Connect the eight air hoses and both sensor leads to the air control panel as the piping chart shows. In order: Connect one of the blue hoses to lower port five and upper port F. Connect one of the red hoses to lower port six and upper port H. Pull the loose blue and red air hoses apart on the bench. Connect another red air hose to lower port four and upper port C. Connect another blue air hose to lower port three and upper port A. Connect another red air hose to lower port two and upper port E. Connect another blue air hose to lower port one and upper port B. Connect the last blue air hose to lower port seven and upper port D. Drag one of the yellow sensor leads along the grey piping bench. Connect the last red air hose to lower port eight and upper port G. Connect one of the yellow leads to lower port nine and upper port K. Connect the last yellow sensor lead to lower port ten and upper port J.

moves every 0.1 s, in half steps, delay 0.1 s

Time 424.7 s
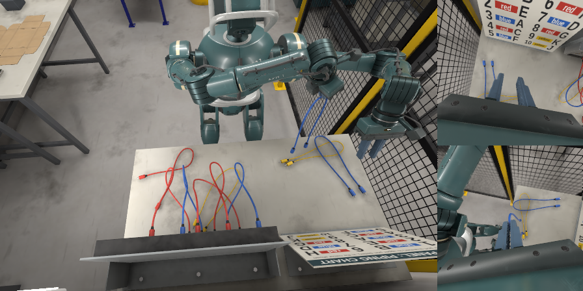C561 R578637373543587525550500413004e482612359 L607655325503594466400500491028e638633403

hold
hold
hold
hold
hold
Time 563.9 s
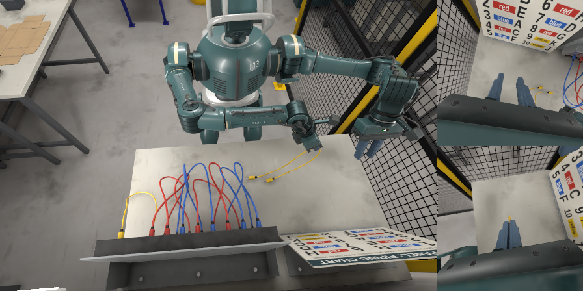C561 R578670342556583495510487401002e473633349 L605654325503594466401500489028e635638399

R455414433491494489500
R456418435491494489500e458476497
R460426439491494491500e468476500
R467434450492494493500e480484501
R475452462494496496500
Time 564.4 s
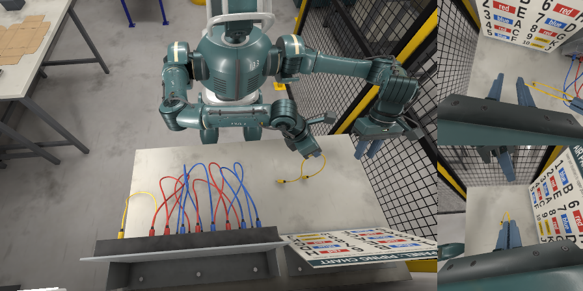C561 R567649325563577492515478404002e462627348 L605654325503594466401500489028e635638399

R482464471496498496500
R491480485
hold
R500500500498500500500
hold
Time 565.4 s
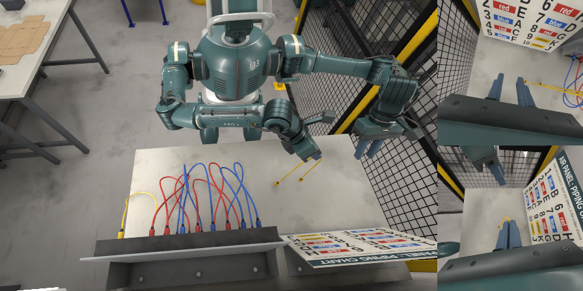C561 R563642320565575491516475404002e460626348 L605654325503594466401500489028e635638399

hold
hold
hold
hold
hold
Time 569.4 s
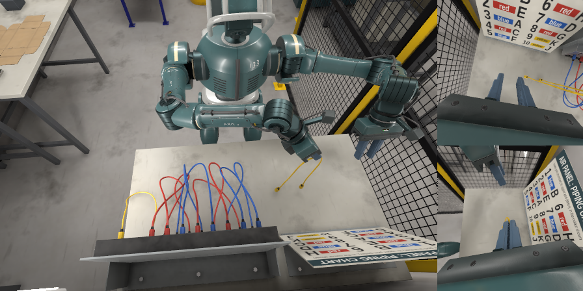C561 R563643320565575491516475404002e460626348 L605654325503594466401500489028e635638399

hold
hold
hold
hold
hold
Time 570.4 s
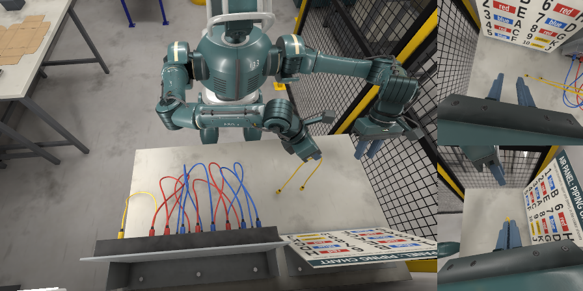C561 R563643320565575491516475404002e460626348 L605654325503594466401500489028e635638399

R490522525502500502500
R480544551506500504500
R471562570508498507500
R469568578508498507500e454514495
R468572582507500509500
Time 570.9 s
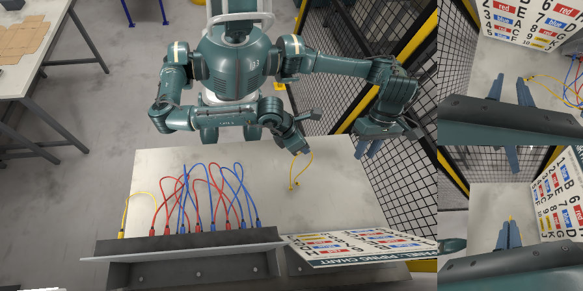C561 R559652331563577494517479404002e454629347 L605654325503594466401500489028e635638399

R466574582507500509500
R468576580509498509500
R469578574509498509500
R471580568507500509500
R474582564507500509500e488520497
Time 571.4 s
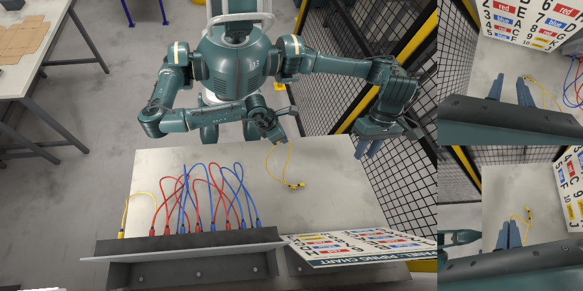C561 R551672351557582499518486403002e445634346 L605654325503594466401500489028e635638399

R478584559508500507500e494520498
R478588551508500507500
R481590545508500507500
R481590541505498508500
R483590539505498508500
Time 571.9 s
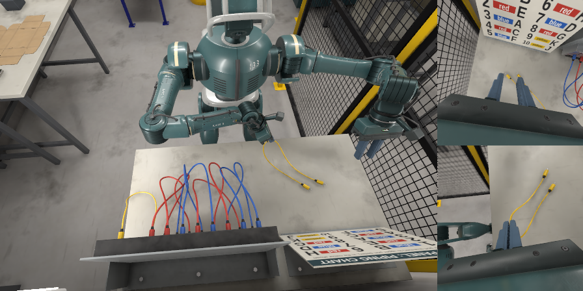C561 R545694365552585504518493402002e443641345 L605654325503594466401500489028e635638399

R485592537506500506500
R486592535508500507500
R486588533506500506500e510544501
R488574523504500504500
R493556514502500502526
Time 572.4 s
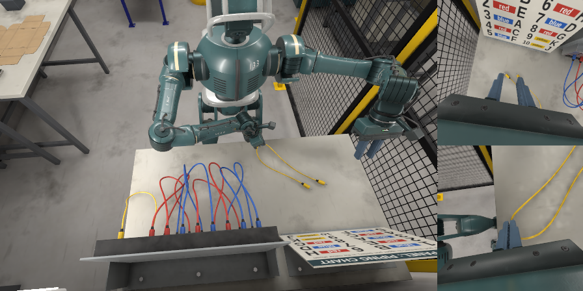C561 R541718374547588509519499402002e445654345 L605654325503594466401500489028e635638399

R498532504
hold
hold
hold
hold
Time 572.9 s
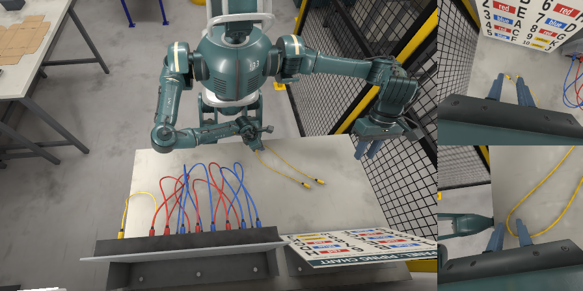C561 R541723374547588508519499402027e445658345 L605654324503594466401500489028e635638399

R497502508
R486480505
R474456500
R466434494
R464430494
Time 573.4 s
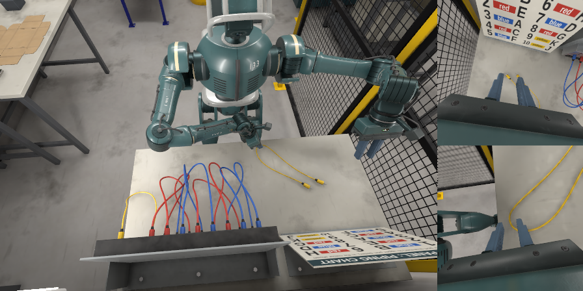C561 R537717374546588509519500402028e443655345 L605654325503594466401500489028e635638399

R472444494
R482464497
R492482497
R496490498
R498496500
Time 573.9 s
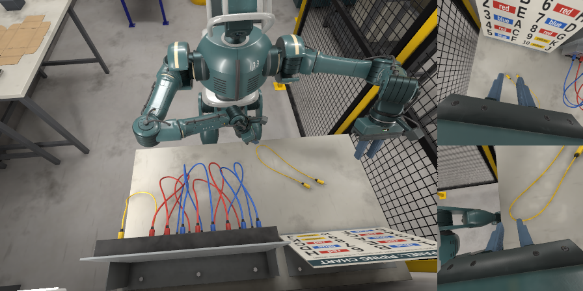C561 R532706373546588509519500402028e435647346 L605654325503594466401500489028e635638399

hold
hold
R500500500
R502500496500502500500 L502498500500498500500
R519502481502508500500e516496497 L508482505498488500500
R539506463504518500500e530498494 L515462509494476500500
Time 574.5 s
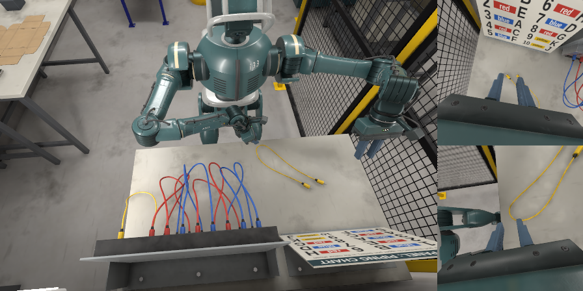C561 R532706372546588509518500402028e435647346 L605653325504594466401500488028e635638399

R564508438506530500500 L527446516492460497500
R582508419508538499500 L535442522490448497500
R593506408510542497500 L539464523490440497500
R597504404510544497500 L541500523490438495500
R599504405508546497500e586512504 L539546523490438495500e502506506
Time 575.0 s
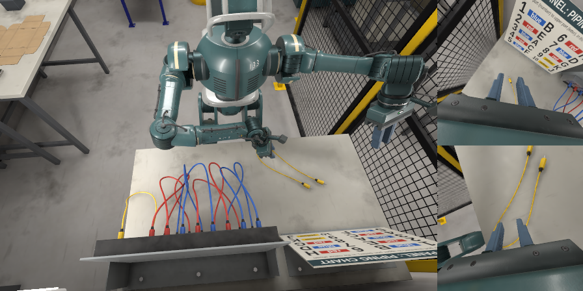C561 R551708354548588501488508401028e448649344 L613642330522591464415500448028e635634400

R599504405508546495500e590510508 L535576522490440495500e512522523
R592514410507544492500 L529580520492448495500e512524523
R582524419507540492500 L521566515494460496500
R556526440504530494500 L513544509498474496500
R535520462502520496500 L508528507498484498500
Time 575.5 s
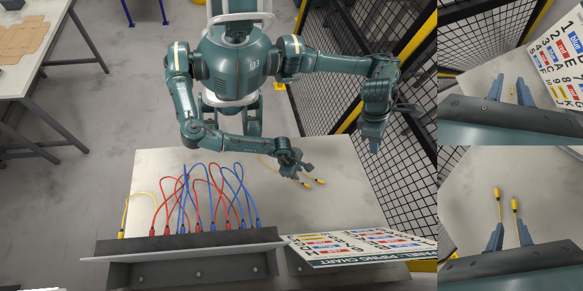C561 R575712332550586490453517413028e471654347 L620659335542587473446500416028e638639404

R517512481498512498500 L504514504500490500500
R509508491 L502506502500494500500
R504504494500502500500
L500502500
hold
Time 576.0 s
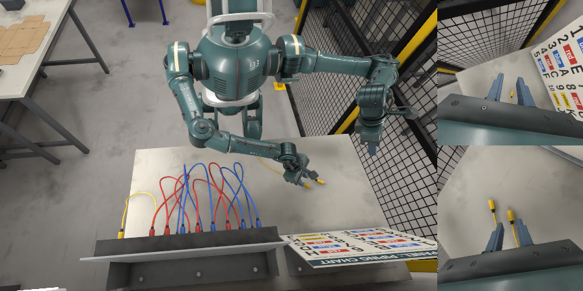C561 R578714328550586486447517417028e477657350 L621662336544586476452500412028e638640404

hold
R508516497498502498500
R517532493498506498500
R522540494
R521534491
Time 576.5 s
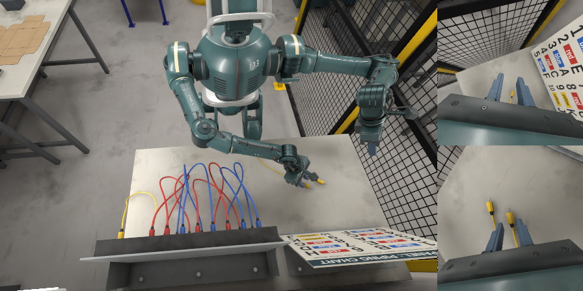C561 R581718327550585484445517418028e479659351 L621662336544587476452500412028e638640405

R512522495
hold
R500502500500500500472
hold
hold
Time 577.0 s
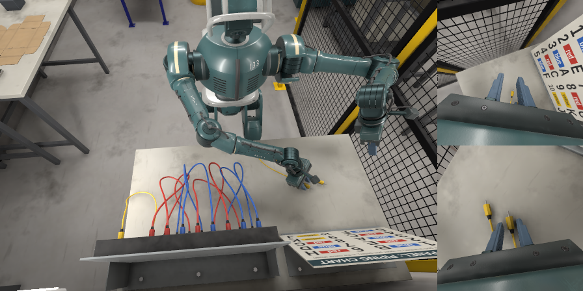C561 R583722326550585484445517418023e483662353 L621662336544587476452500412028e638640405

hold
hold
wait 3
R500482500 L487524511
R498462498 L472550524
R492438493506508494500e479466487 L457576537
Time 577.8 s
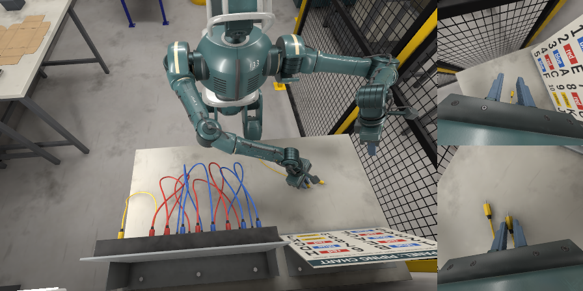C561 R583721326550585484445517418014e483662353 L620663336544586476452500412028e638641405

R485422489515516489500e465464482 L449592543
R473410480521524481500e448464476 L442606532
R462410471526532478500 L439612516502500502500
R453416461530536472500 L438612494
R447428456528536470500 L442610474500502504500e476530442
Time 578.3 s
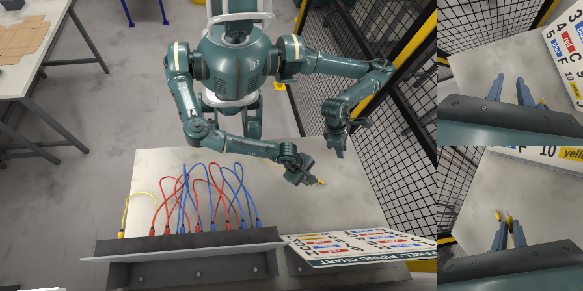C561 R577701322557581486435535432014e472653348 L607687344545586476452500412028e638647405

R449454458522532473500 L449600458e468530436
R456474465516524477500 L455586455e466530438
R470490474511516485500 L468562464e471520452
R479496483507510490500 L480540477e480516471
R491498491 L491518487e489508485
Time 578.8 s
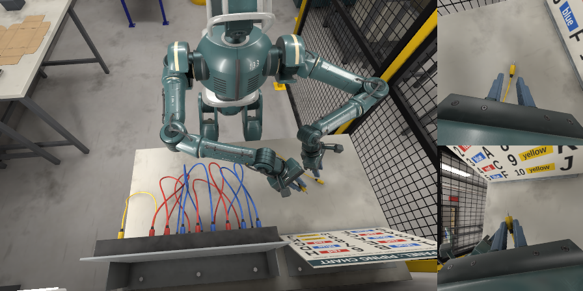C561 R565690312570569484432560458014e455655345 L595711335544586476452500412028e631654390

R494500496500502498500 L494510494
R496500498
hold
hold
L500500500
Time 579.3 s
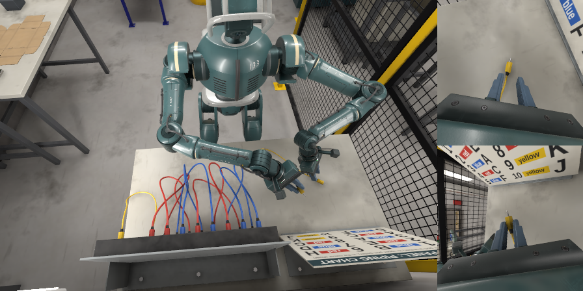C561 R564689311571568483432562460014e453655345 L594714333544586475452500412028e630655388

L502502498502500500500
L512510499
L522520498
L526528496500502500500
L525530492
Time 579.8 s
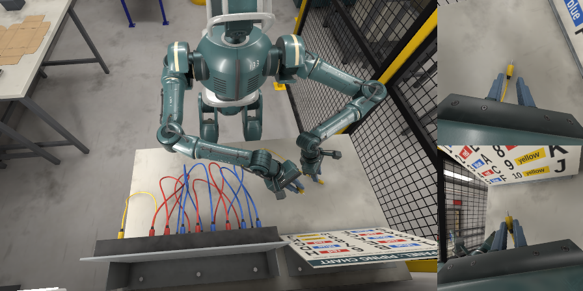C561 R564689311571568483432562460014e453655345 L597717333544587476452500412028e631656389

L519528491
L515526493
L508516497
hold
hold
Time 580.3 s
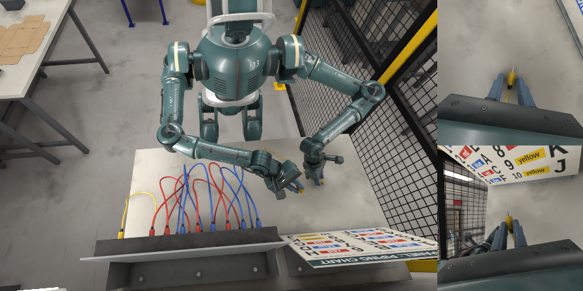C561 R564690311571568483432562460014e453655345 L601723331544587476451500413028e631658391

L498498500500500500472
hold
L500500500
hold
hold
hold
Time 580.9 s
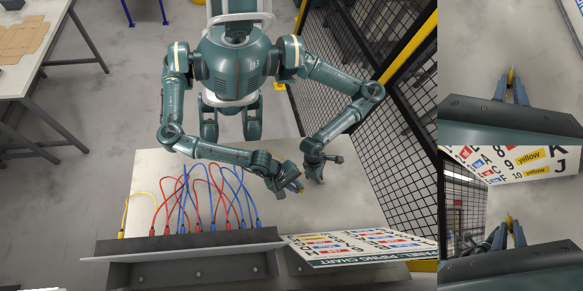C561 R564689311571568483432562460014e453655345 L601723331544587476451500413014e631658391

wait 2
R485486519498504504500 L500476500
R469472540495508510500 L496450500500502500500
R448456561493510516500 L482418503500512500500
R433448572493512520500 L464400505500522500500e504462500
R413446568491516521500 L445394506500530500500e497458490
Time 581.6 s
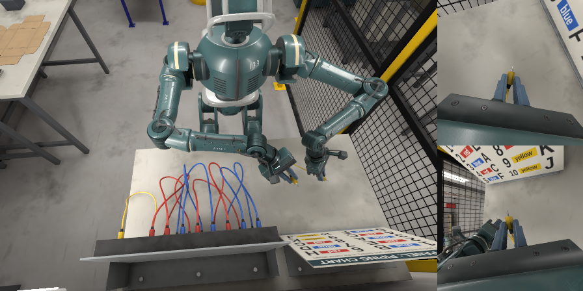C561 R556683320565572476425554462014e447649344 L598711332542587473446500416014e632655392

R396452557490518523500 L431398509500536498500e491462479
R381462536492518524500 L413412514500540498500e480468469
R372470519494516524500 L397426517502540500500e469466454
R367478505494516524500 L386440518502538500500
R364482499494516526500e415468540 L382444520500538500500
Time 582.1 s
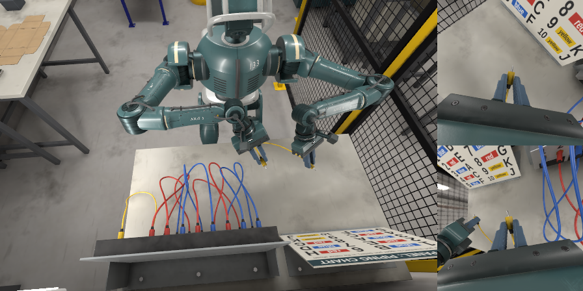C561 R527672330545581462411535471014e429633349 L576687334530587462421500438014e629645386

R364482497494516526500e417470546 L380448520500538500500e440460436
R364482497496516524500e416478550 L380450522502538500500e434442443
R364482499496516524500e420488555 L380448522502538500500e429442447
R366480501498514524500e424492559 L384448522500538500500e425448455
R375476509498514524500e434494560 L394446521500536500500e430438469
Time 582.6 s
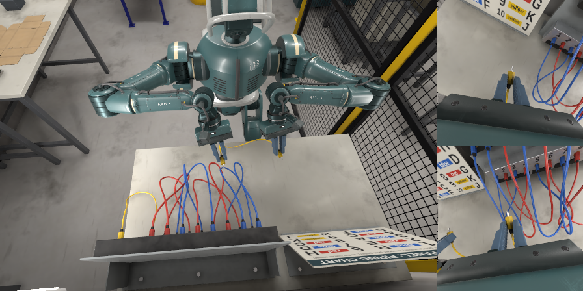C561 R492667330521585452403515483014e407627361 L545673339516587454405501469014e612633370

R389474514498514522500e444494556 L407448518502532502500e439440482
R419480514499510516500 L433460511502524502500
R451488511501506510500 L460474505500514500500
R476492506502504506500 L482486503500508500500
R488496503 L490494501
